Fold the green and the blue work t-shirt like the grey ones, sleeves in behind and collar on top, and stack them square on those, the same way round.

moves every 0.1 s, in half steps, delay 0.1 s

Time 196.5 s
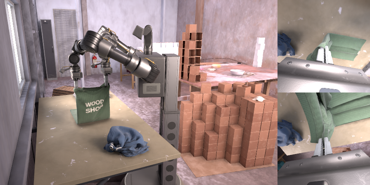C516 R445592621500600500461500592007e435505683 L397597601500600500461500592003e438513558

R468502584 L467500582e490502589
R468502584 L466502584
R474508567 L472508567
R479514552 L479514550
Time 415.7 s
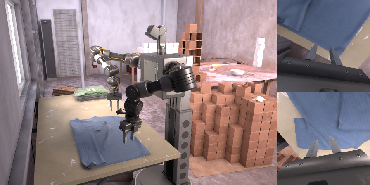C516 R457643630502599486401500487038e419542676 L488641509486598516576500565041e549549474

L500500500
hold
B496500500
B484500500
B468500499
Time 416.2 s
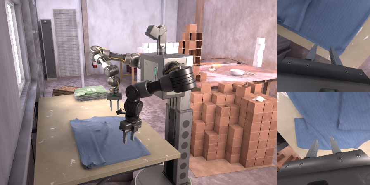C516 R458643630502599486401500487038e422542678 L489642509486598516576500565041e552549476

B455500499
B450500499
B452500500
B461500499
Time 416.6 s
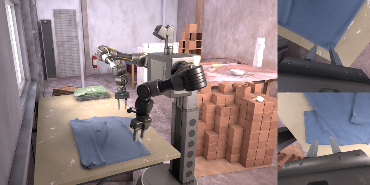C516 R477642639501599486401500487038e440542686 L508641517486598516576500565041e570549484

B474500499
hold
hold
hold
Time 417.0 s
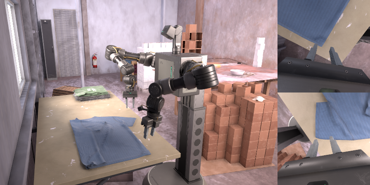C516 R485643643501599486401500488038e447542689 L516641521486598516576501565041e576549486

hold
hold
R515512505502496501503 L504514501498502499500
R523528508504490501504 L500530500495502496500
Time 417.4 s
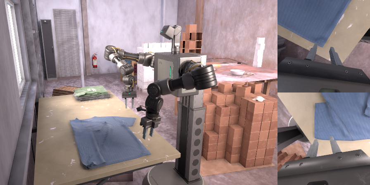C516 R485643642501599486401500487038e446543688 L515642521486598516576500565041e575550486

R525534506504488501500 L496538499496502494500
R525534506504488501500 L496538499495502496500
R527532509504488501500 L500538500495502496500
R527532509504488501500 L502534501495502496500
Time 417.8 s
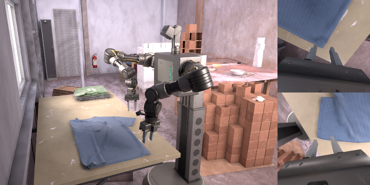C516 R491651644502599490402499478042e446550680 L514650521490599513577500564041e569553487

R519534506 L499536502e487528500
R509538503 L498540499e491534501
R506540502 L500540500e493530502
R504538501 L499536502
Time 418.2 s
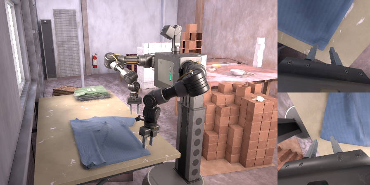C516 R494658645502600491403499474042e447559677 L514659521491599511578500563041e567559487

R503530503 L501530503
R502522501 L502522501
R500512500 L500512500
hold
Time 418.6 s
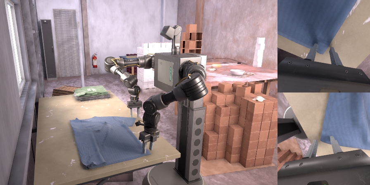C516 R495665645502600491403499474042e447565677 L515665521491599511578500563041e566563488

hold
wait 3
L499498502
R499500502
hold
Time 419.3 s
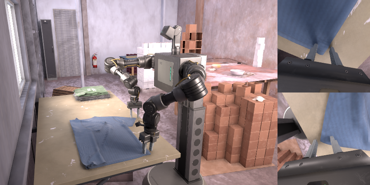C516 R495665645502600491403499475042e446565678 L514664521491599511578500563041e565562488

hold
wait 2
R500502500 L500502500
R500504500 L500504500
R500506500 L500506500
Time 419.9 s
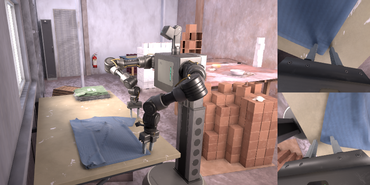C516 R494665645502600491403499474042e446565678 L514665521491599511578500563041e565563488

R500506500 L500506500
R500504500 L500506500
R500504500
R500506500 L500506500
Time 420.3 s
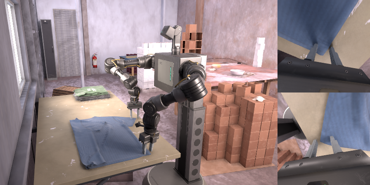C516 R494666645501600491403499475042e446566678 L514666521491599511578500563041e565563488

hold
R500504500
R500504500501500498497 L500506500500500500497
R498504499 L498506499
R496504499501500498492 L497504497501500498492
R494504498 L497504497
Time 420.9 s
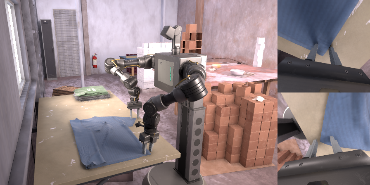C516 R494666645501600491403499475035e446566678 L514666521490599510578501563033e565563488

R494504498501500498495 L497506497501500498495
R494504498 L497506497
R496504499501500498495 L497506497503500499496
R494506498 L497506497
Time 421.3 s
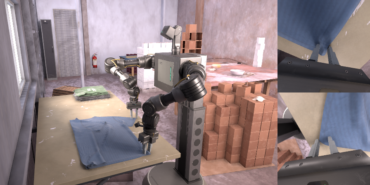C516 R493666645502600491403499474024e446566679 L513666520491599510578501563023e564563488

R494504498500500500495 L497506497500500500496
R494504498 L497506497
R494506498501500498495 L497506497501500498495
R492504497 L495506496
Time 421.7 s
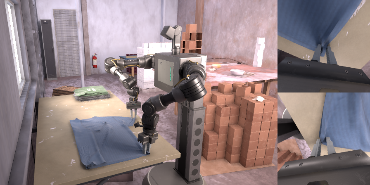C516 R492666645501600491403499474014e446565680 L512666520490599510578501563014e564563488

R494504498500500500496 L497506497500500500496
R494506498 L497506497
R494504498500500500497 L497504497501500498497
R494504498 L496506494
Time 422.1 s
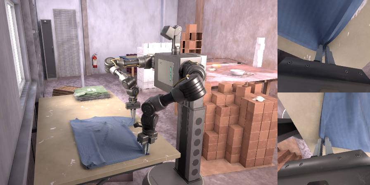C516 R491666644501600491403499474005e446565680 L512666519490599510578501563004e563563488

R494506500501500498495 L497506497502500501495
R492506499 L497506497
R494504498 L497506497500500500500
hold
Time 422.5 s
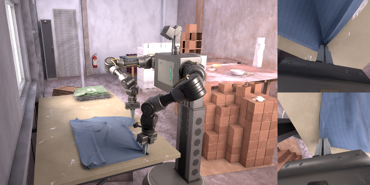C516 R490666644502600492403500474003e446565681 L511665518490599511578501563003e563563488

hold
R498506499
hold
hold
R498490499497500501500 L499500497
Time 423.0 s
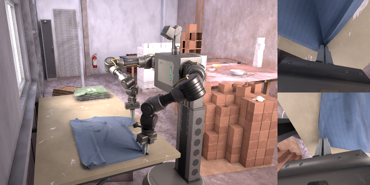C516 R490666644502600492403500474003e446565681 L511665518490599511578501563003e563563488

R496474499497502501500 L499494497
R496466499497502501500 L498488499
R497462497497502501500 L500484500501498503500
R493462496497500501500 L498484499
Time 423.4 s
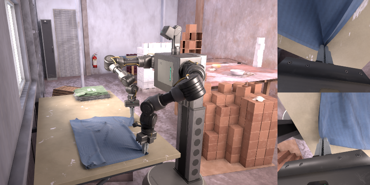C516 R489659644501599489403498476003e446559682 L510663518490599511578501563003e564562488

R489464496497500503500 L496484499499500504500
R487462496 L496486499
R487462494497502501500 L496486499499500502500
R484464492497502501500 L494486498501498503500
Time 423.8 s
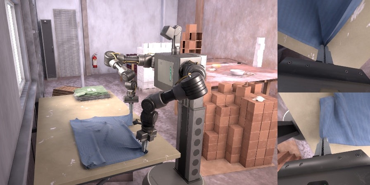C516 R486651642499599487403496476003e446551684 L509660518488599510578503563003e566560488

R480466491497502503500 L492486497
R477464488e501460515 L493486496499500502500
R477466488497500501500e503460516 L493486496499500504500
R476466490497500503500 L492486497
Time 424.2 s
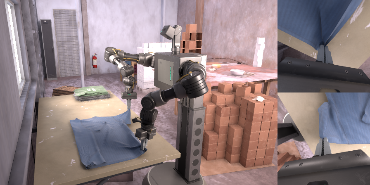C516 R482643640497599485403494477003e446543687 L508657517486598510577505564003e567559487

R476468490497502503500 L492486497501500503500
R472468489497502503500 L491486497501500504500
R467472485 L489488494
R467474485497500501500 L489488494499498502500
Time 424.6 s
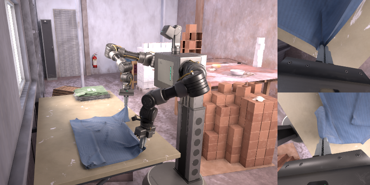C516 R476636637495598483403491478003e447537691 L506654516483598511577506564003e568558487

R467474485497502503500 L489490496499498502500
R467474485497502503500 L489490496499500504500
R465474484497502503500 L489490494
R465478484497502503500 L489492494499500502500
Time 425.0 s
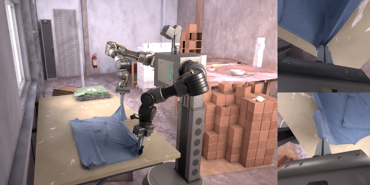C516 R468630634493598481403489480003e448534695 L503652515482598510577508564003e567557487

R461484483497500503500 L487492494499498502500
R459486482495500503500 L485492493501498504500
R459486482e504490508 L487494494
R462486481497502503500e504488501 L489494494499500502500
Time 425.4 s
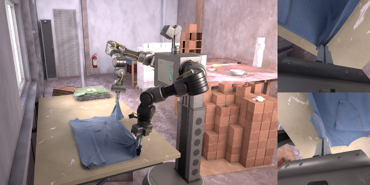C516 R459627630491597478403487480003e448532697 L501650514479597510576509564003e567556487

R462486481497502503500 L487492496499500504500
R462492481497502503500 L485494495
R459498482497502503500 L485498493499498502500
R459500482497500503500 L487500494499498502500
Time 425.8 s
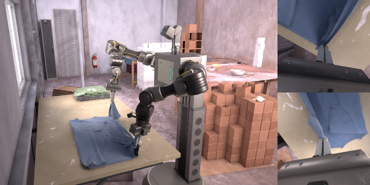C516 R451625626489597477403484482003e448532697 L498649512478597509575511565003e566556488

R459498482497500503500 L487500494501500504500
R459498482497502503500 L487498494
R458500482497502503500 L487498494499500504500
R452508478495502503500 L485502495
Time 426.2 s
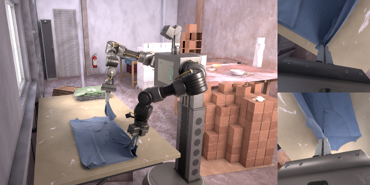C516 R442625622487596475403482483003e448534696 L495649511475596509575513565003e565556488

R449516477494502504500 L484506492499498504500
R443518475494502504500 L482506492501498504500
R445520476496500505500 L482506492501500504500
R451526477496500505500 L484508492501500504500
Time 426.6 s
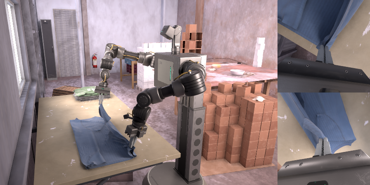C516 R430629616484595471403479485003e447539693 L491650509473596509575515565003e564558488

R454534479494502504500 L485510493498498506500e496502501
R456536481494502504500 L485512493498498506500
R459536482494502504500 L485514493
R465540484494502504500 L489516494501500504500
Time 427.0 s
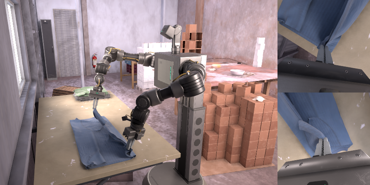C516 R420637612482593468404476486003e446547689 L488653508470595508573518565003e562559489

R473540487494502504500 L491514497
R478542491496502505500 L493514496499500504500
R480542491496502505500 L492514497499498504500
R484544492494500504500 L496518499499498504500
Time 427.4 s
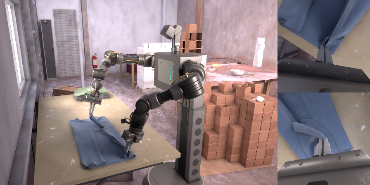C516 R415646609479591466404473488003e445554686 L486656507467594508573520566003e562561489

R489548496494500504500e499530496 L496520499501500504500
R491552497496502505500e500534494 L499520497501500504500
R491546495497502503500 L499516497501500504500
R496528499 L498510499499500504500
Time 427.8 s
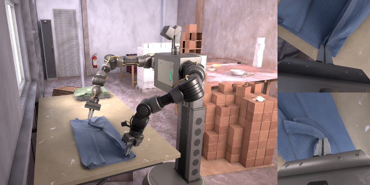C516 R413657608476590463405471490003e445562685 L485661506464593508572522566003e563565489

R499510502497500501500
hold
hold
hold
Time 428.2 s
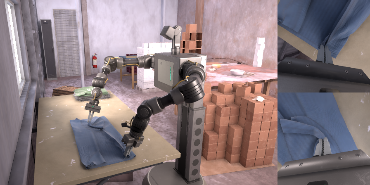C516 R413658608476589462405470490003e445563685 L485661506463593508572523566003e563565489

hold
R498498499 L492498497
R496498499502502501500 L483498494
R495500496 L482500492
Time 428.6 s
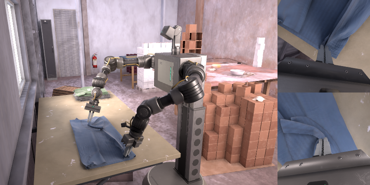C516 R412658608475589463405470490003e445563685 L483661506463593508572523566003e561565489

R495502496500500500510 L486504491500500500510
R494502498500500500509 L488502492e488494504
R491498497500500500521 L487498494500500500521
R489498494 L487496496
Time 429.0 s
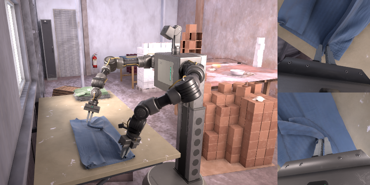C516 R410658607476590463405470490012e445563683 L480661504464593508572523565024e558565490

R487500494500500500516 L487498496500500500504
R482498492 L483498494
R478498491 L479500493
R474500489 L473500493
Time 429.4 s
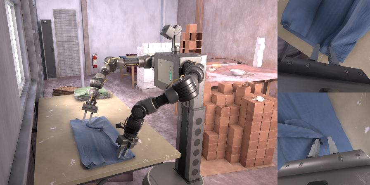C516 R407658605476590463405470490028e446564681 L477661503464593508572522565028e555565491

R470500488 L470496490
R468496487 L468494487
R470490488 L471490486
R478472491 L475472487
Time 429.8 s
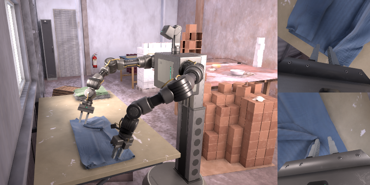C516 R400657603476590463405470490028e447565675 L470660500464593508572522565028e550565494

R487454494500500500500 L480452489500498500504
R510446501501504498500 L492442493501496498500
R535446507500506494503 L503442497501494496507
R545446511501508492500 L507442498503494497500
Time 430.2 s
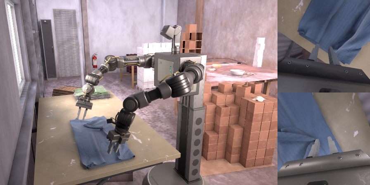C516 R402646602477590464404472493028e447558677 L468649498465593508571521568035e549559494

R541452509500508494500 L507446498503494497500
R526470504499506496500 L504466499
L502490501
hold
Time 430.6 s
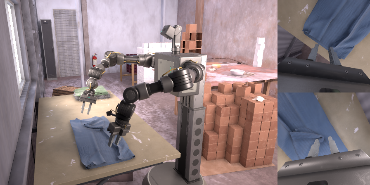C516 R408639604478591464403475497031e446552681 L469641498466594508569519570035e551554493

hold
hold
hold
B500500499
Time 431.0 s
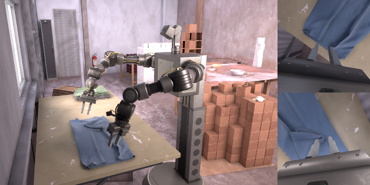C516 R408640604478591464403476497031e446553681 L469641498466594508569519570035e551554493

B502500493
B504500482
B506500469
R496502505 L494500504 B508500457
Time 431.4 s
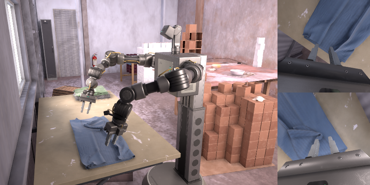C516 R404640612476591466403475502031e447553687 L460641503466594510573519566035e542555494

B511499446
R498500506 B513499438
B514499432
L499500502 B515499429
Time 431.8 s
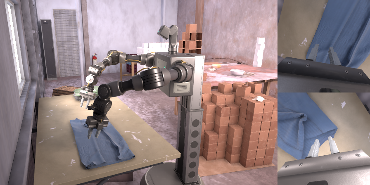C516 R396640644471591471405476520031e451553710 L430641527469594516584519552035e509555503

B515499426
B515499426
B515499428
B514499432
